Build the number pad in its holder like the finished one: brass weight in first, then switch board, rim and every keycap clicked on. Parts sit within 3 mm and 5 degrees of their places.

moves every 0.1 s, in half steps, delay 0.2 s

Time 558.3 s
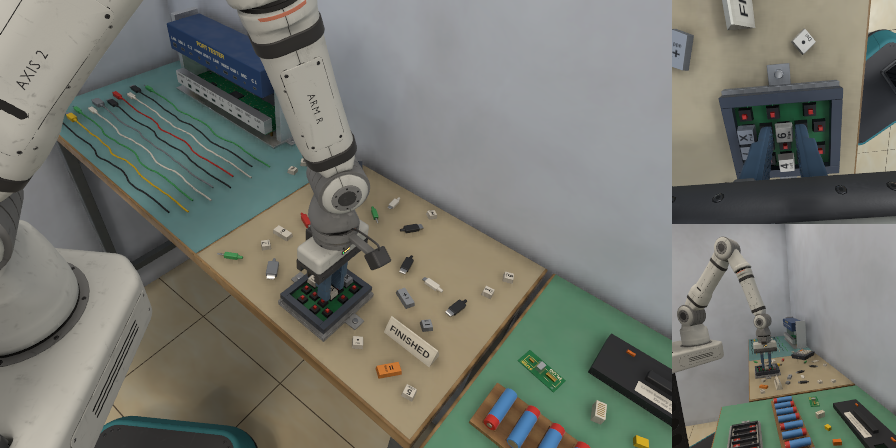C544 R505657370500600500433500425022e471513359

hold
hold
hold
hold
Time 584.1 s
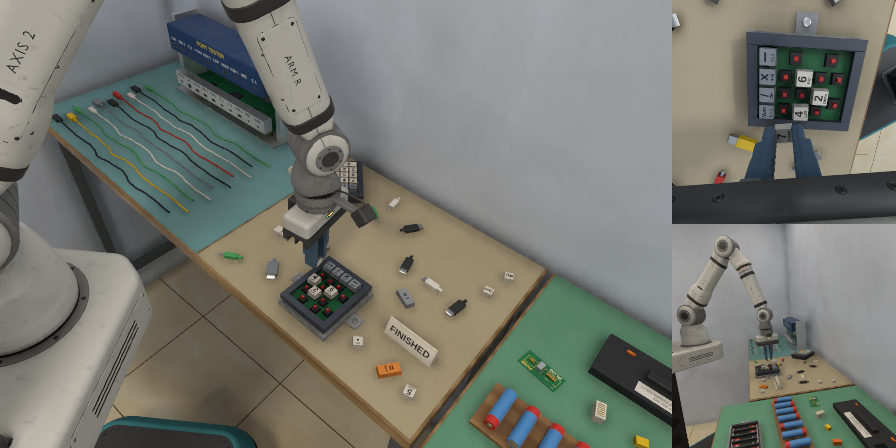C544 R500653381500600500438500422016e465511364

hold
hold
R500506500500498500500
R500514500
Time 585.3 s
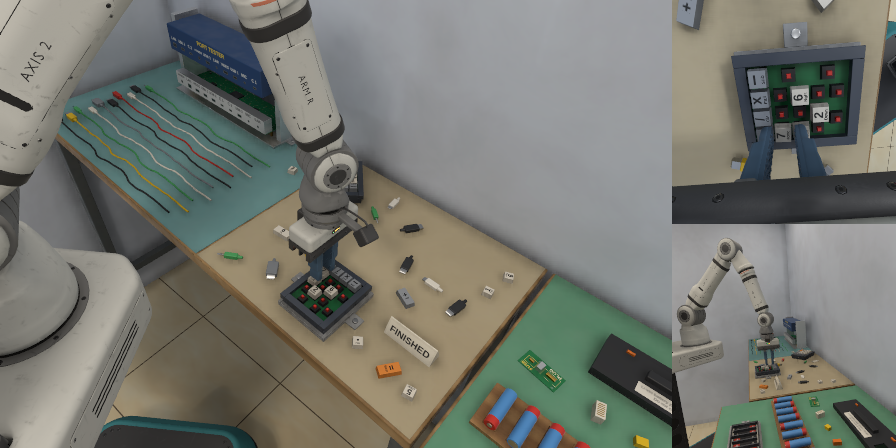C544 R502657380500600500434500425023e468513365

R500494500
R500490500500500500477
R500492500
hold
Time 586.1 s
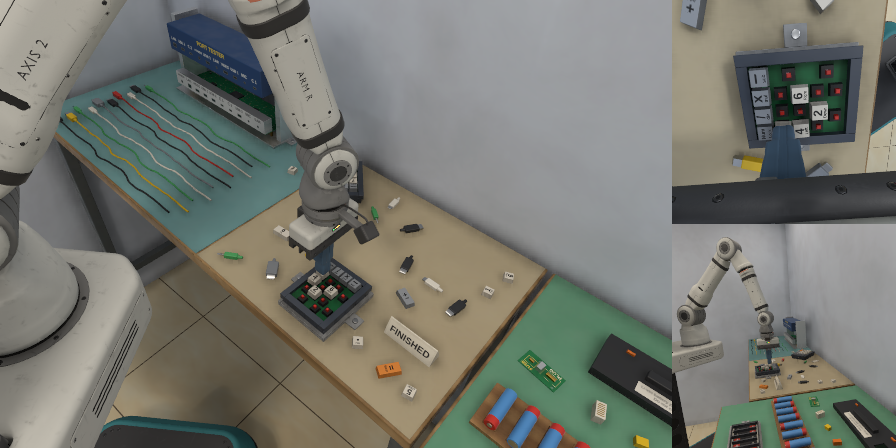C544 R502656380500600500434500425000e467512364

R500518500
R499520499
R499522499
hold
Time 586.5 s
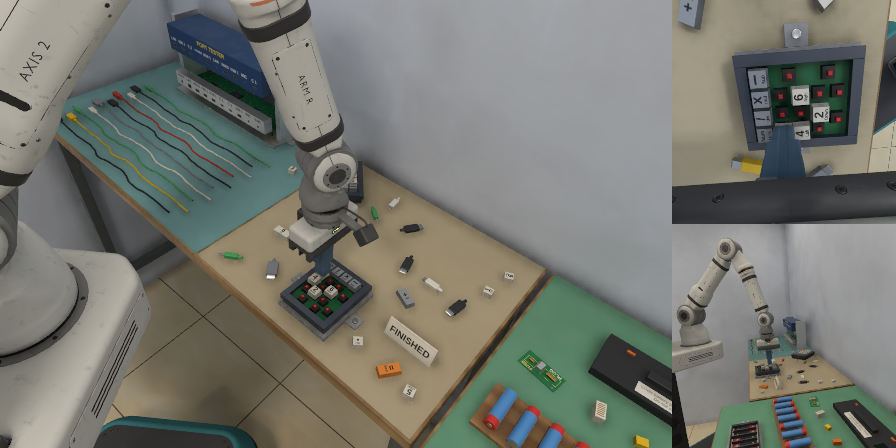C544 R502657380500600500434501425000e468513365

hold
R499510499
R500496500499500501528
R506478500500498500500
R520462500500492500500
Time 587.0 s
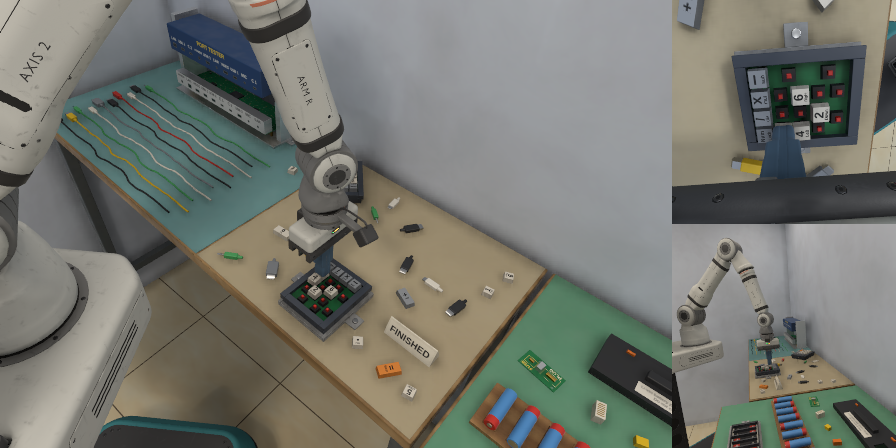C544 R502657380500600500434500425000e467513365

R554462504500472500500
R592474509500450500500
R610488511500434500500
R612494509500426500500
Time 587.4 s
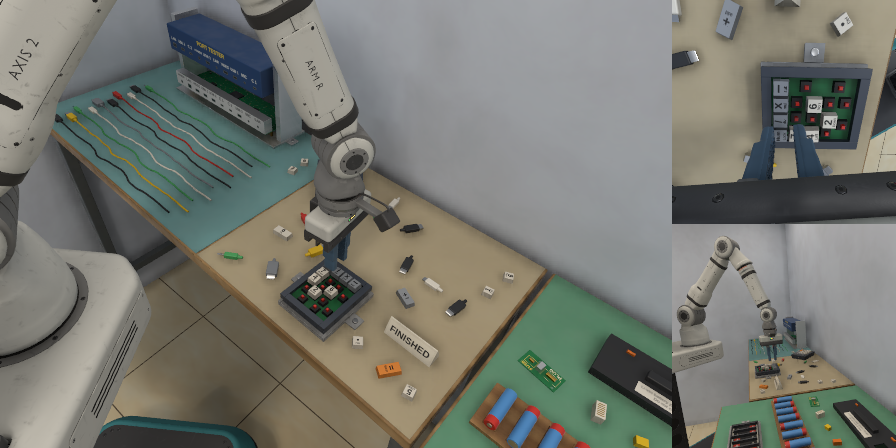C544 R513650381500600500451500413027e468512362

R606498509500424500500
R603500509501424499500
R597502509501422499500
R595502509500422497500
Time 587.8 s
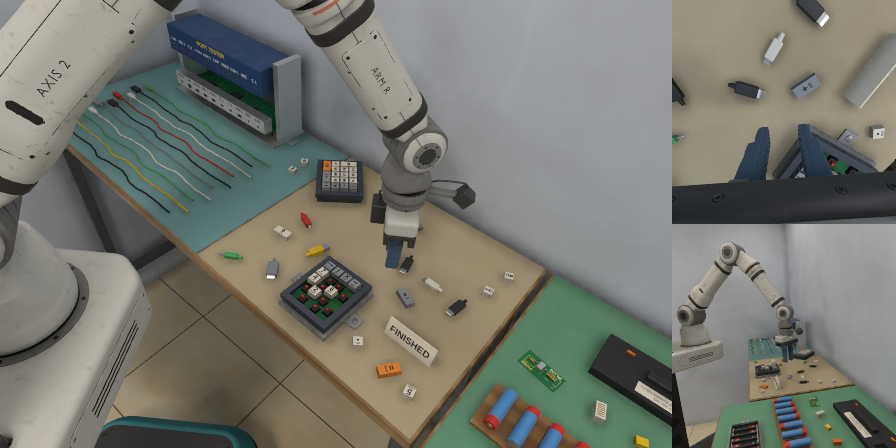C544 R536649383500600500504500400028e478521362

R596504507500422497500
R597506509500422500500
R602510510500422500500
R607514511501424499500
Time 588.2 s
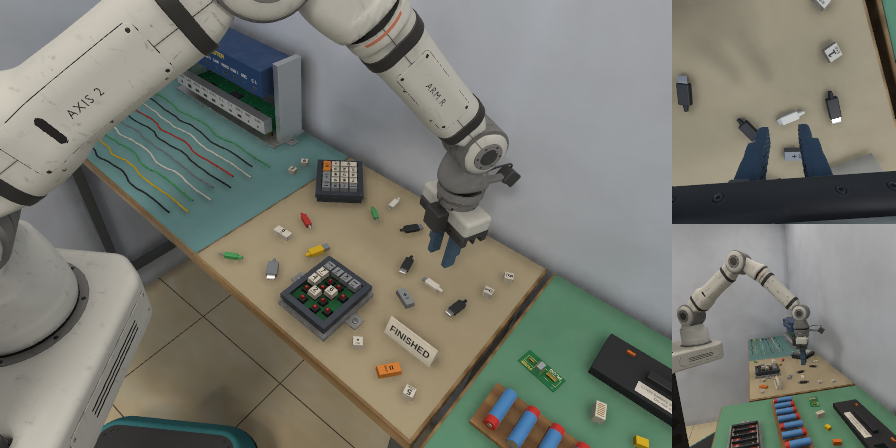C544 R557649384500600500559500419028e487534362

R609522509501430499500
R603528509500438497500
R579530507500458497500
R552526505501476499500
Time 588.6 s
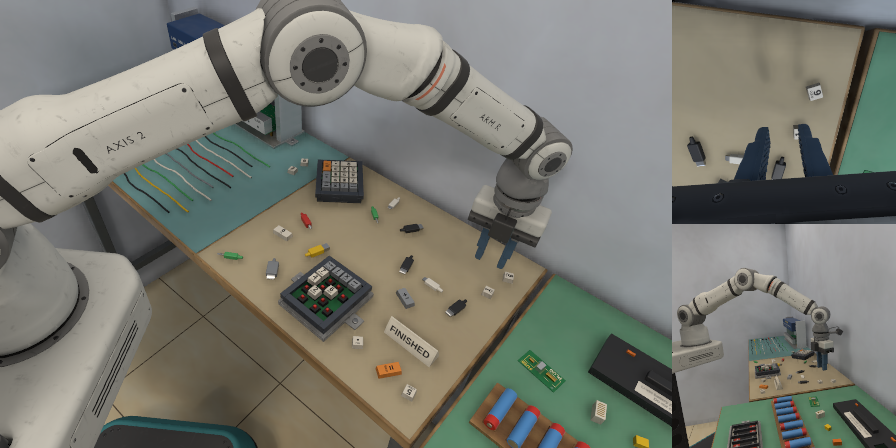C544 R580654386499600500591501459028e498557363

R527514502501490499500
hold
hold
hold
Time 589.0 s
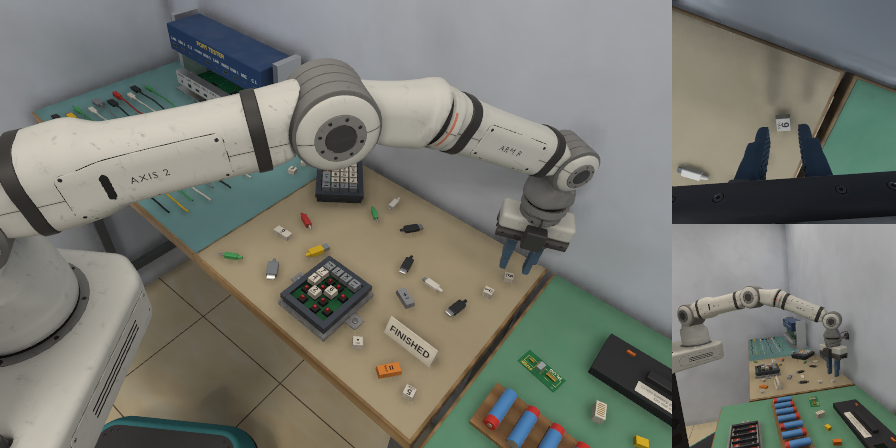C544 R587657386500600500595500469028e501570363

R499514501
R497526500
R497530500
R500522500
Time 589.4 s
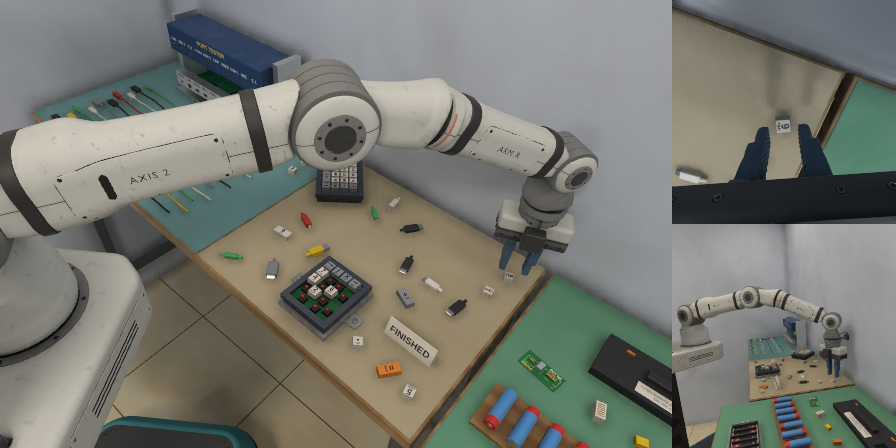C544 R586660386500600500595500469028e502571363

R500514500
hold
hold
R500500500500500500485
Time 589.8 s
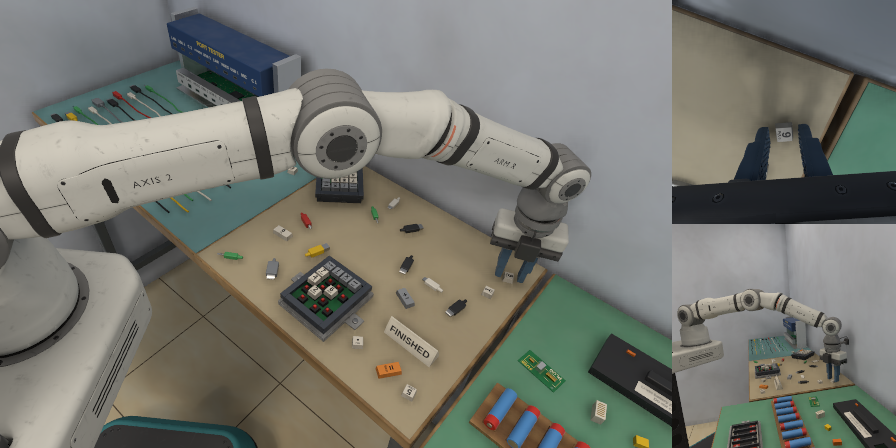C544 R586664386500600500595500469028e502573363

hold
hold
hold
R500498500500500500495
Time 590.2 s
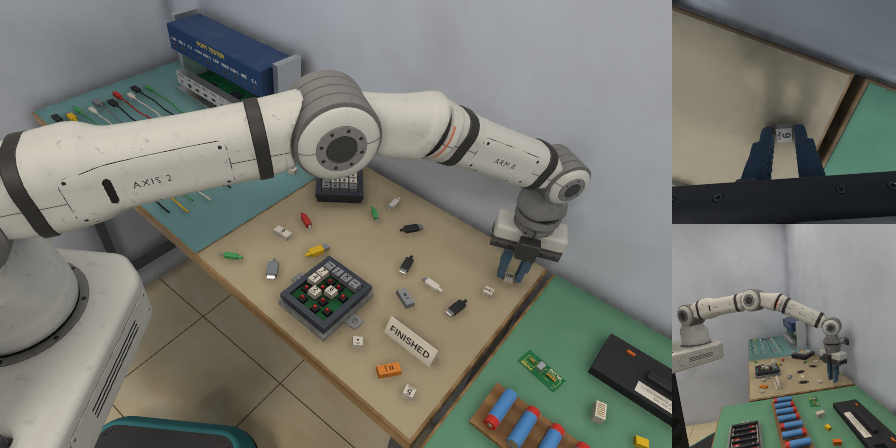C544 R586664386500600500595500469016e502573363

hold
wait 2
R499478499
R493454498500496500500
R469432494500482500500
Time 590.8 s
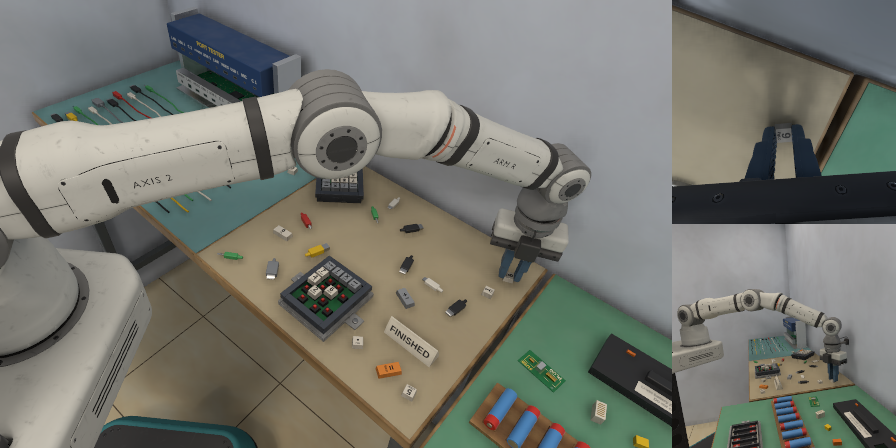C544 R586662386500600500595500469016e502572363

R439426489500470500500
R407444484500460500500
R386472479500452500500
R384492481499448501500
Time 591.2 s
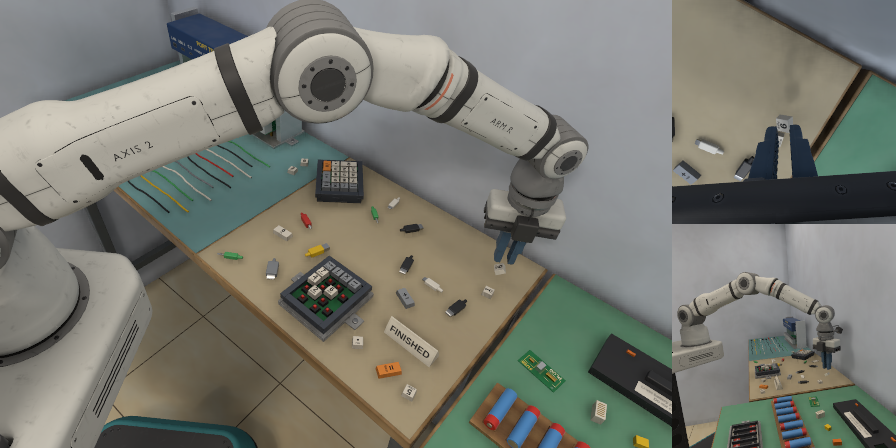C544 R571648384501600500600499493011e495547362

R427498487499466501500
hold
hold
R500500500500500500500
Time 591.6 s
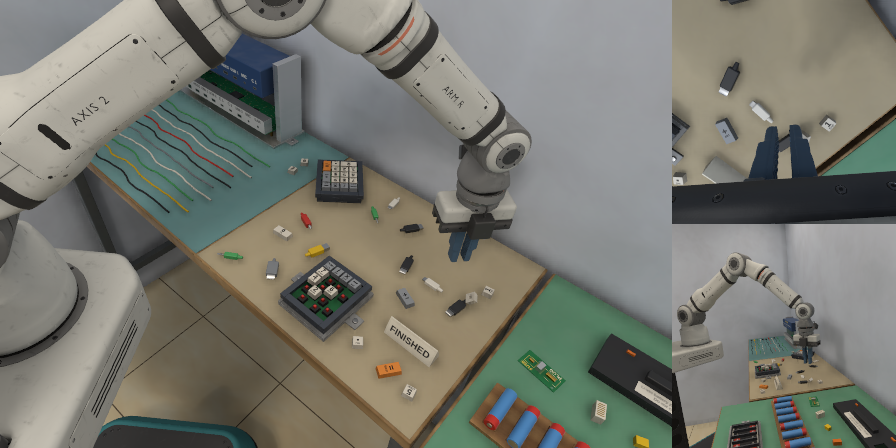C544 R559647382501600500599499513011e487533361

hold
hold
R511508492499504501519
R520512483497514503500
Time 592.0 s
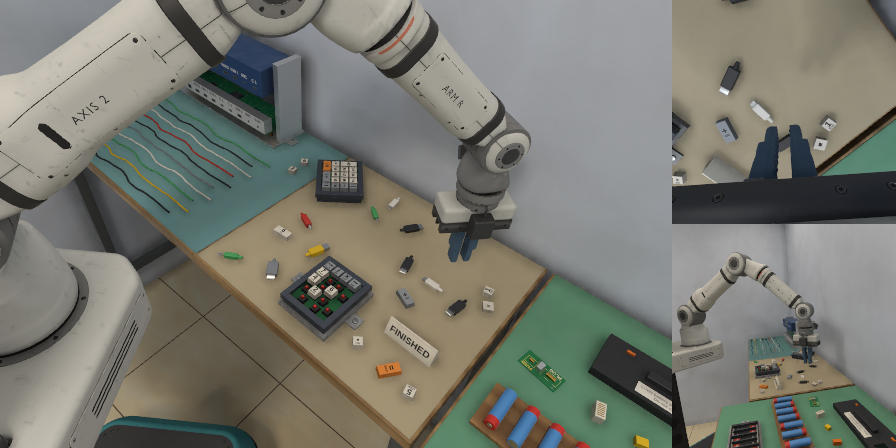C544 R559647382501600500599499513011e487533361

R520512483491540503500
R514510486484564501500
R511508492483576503500
R510506493483578505500
